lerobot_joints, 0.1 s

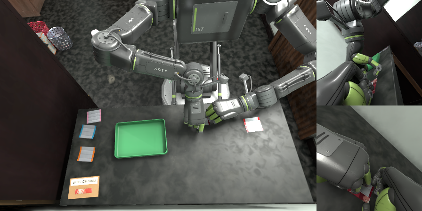R joints 103 34 -107 115 67 -71 83, 462 -79 784, -13 0 -99, 99 7 -13, 29, tips 16 17 107, 16 78 108, 6 44 74, -10 40 66, -21 39 59. L joints 61 40 -74 106 106 -24 -39, 450 -40 789, 14 -58 -80, -18 78 -60, 0, tips 21 -44 80, 17 -50 125, 6 -43 74, -10 -40 67, -22 -39 60. Torso joints 237. Base. Camera 754 -172 1512, -45 -8 -89, 0 100 -9
{"right_j1.pos": 103.4, "right_j2.pos": 33.6, "right_j3.pos": -106.6, "right_j4.pos": 114.5, "right_j5.pos": 66.5, "right_j6.pos": -70.8, "right_j7.pos": 83.2, "right_grip.pos": 30, "right_thumb_x.pos": 16.2, "right_thumb_y.pos": 16.5, "right_thumb_z.pos": 106.9, "right_index_x.pos": 16.1, "right_index_y.pos": 77.6, "right_index_z.pos": 107.9, "right_middle_x.pos": 6.3, "right_middle_y.pos": 43.6, "right_middle_z.pos": 74.2, "right_ring_x.pos": -9.7, "right_ring_y.pos": 40.4, "right_ring_z.pos": 66.0, "right_little_x.pos": -21.4, "right_little_y.pos": 39.1, "right_little_z.pos": 59.5, "left_j1.pos": 61.3, "left_j2.pos": 40.2, "left_j3.pos": -74.3, "left_j4.pos": 106.0, "left_j5.pos": 105.5, "left_j6.pos": -23.6, "left_j7.pos": -39.2, "left_grip.pos": 0, "left_thumb_x.pos": 21.2, "left_thumb_y.pos": -43.9, "left_thumb_z.pos": 80.3, "left_index_x.pos": 16.9, "left_index_y.pos": -49.6, "left_index_z.pos": 125.1, "left_middle_x.pos": 5.9, "left_middle_y.pos": -43.5, "left_middle_z.pos": 74.2, "left_ring_x.pos": -9.9, "left_ring_y.pos": -40.0, "left_ring_z.pos": 66.5, "left_little_x.pos": -22.4, "left_little_y.pos": -38.5, "left_little_z.pos": 59.8, "t1.pos": 237.5, "forward.pos": 0.0, "left.pos": 0.0, "turn_left.pos": 0.0}

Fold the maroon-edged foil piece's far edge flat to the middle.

{"right_j1.pos": 103.4, "right_j2.pos": 33.6, "right_j3.pos": -106.6, "right_j4.pos": 114.5, "right_j5.pos": 66.5, "right_j6.pos": -70.8, "right_j7.pos": 83.2, "right_grip.pos": 30, "right_thumb_x.pos": 15.9, "right_thumb_y.pos": 16.5, "right_thumb_z.pos": 106.8, "right_index_x.pos": 16.0, "right_index_y.pos": 78.0, "right_index_z.pos": 107.7, "right_middle_x.pos": 6.5, "right_middle_y.pos": 43.6, "right_middle_z.pos": 74.1, "right_ring_x.pos": -9.8, "right_ring_y.pos": 40.4, "right_ring_z.pos": 65.3, "right_little_x.pos": -21.3, "right_little_y.pos": 39.1, "right_little_z.pos": 59.6, "left_j1.pos": 61.1, "left_j2.pos": 40.0, "left_j3.pos": -74.6, "left_j4.pos": 105.6, "left_j5.pos": 105.2, "left_j6.pos": -23.6, "left_j7.pos": -39.2, "left_grip.pos": 0, "left_thumb_x.pos": 21.0, "left_thumb_y.pos": -44.5, "left_thumb_z.pos": 80.2, "left_index_x.pos": 17.9, "left_index_y.pos": -42.9, "left_index_z.pos": 122.8, "left_middle_x.pos": 5.9, "left_middle_y.pos": -43.5, "left_middle_z.pos": 74.1, "left_ring_x.pos": -9.9, "left_ring_y.pos": -40.0, "left_ring_z.pos": 66.4, "left_little_x.pos": -22.4, "left_little_y.pos": -38.6, "left_little_z.pos": 59.7, "t1.pos": 237.4, "forward.pos": 0.0, "left.pos": -0.1, "turn_left.pos": 0.0}
